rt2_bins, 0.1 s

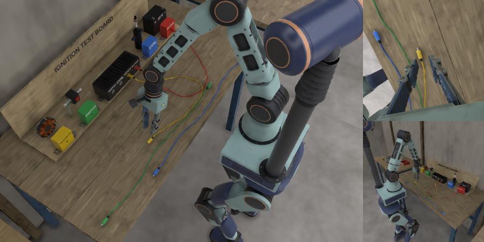R 403 161 898, 3 20 -98, 99 -13 0, 30. Base. Camera -104 743 2078, 29 -47 -83, -85 -53 0

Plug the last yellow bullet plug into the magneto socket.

0 125 131 125 127 128 133 200 128 128 128
